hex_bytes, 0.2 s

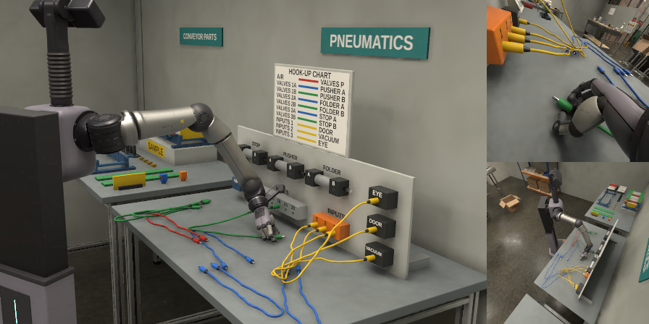R 112 640 1662, 50 86 -10, -19 0 -98, 15, tips 14 20 90, 14 59 91, 6 36 61, -8 34 56. Base. Camera 1488, 0 23 97, 100 -1 0

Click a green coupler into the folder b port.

800800800800800800D1A80081B8008007E78007F480C804800800800800800800
